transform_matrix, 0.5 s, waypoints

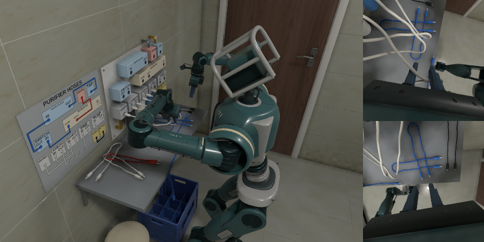R 365 -311 1052, 17 2 -99, 15 -99 1, 28. L 395 -100 999, 0 -46 -89, -100 2 -1, 28. Base. Camera -62 955 1763, 30 -78 -56, -93 -37 1
right matrix: 0.974 0.150 0.168 0.365 0.150 -0.989 0.015 -0.311 0.168 0.010 -0.986 1.052; gripper: 0.028
left matrix: -0.019 -1.000 -0.003 0.395 -0.886 0.018 -0.463 -0.100 0.463 -0.006 -0.887 0.999; gripper: 0.028
base: 0.000 0.000 0.000

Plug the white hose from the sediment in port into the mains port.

right matrix: 0.974 0.151 0.168 0.365 0.150 -0.989 0.015 -0.311 0.168 0.010 -0.986 1.052
left matrix: -0.018 -1.000 -0.004 0.399 -0.960 0.018 -0.278 -0.097 0.278 -0.001 -0.960 1.011
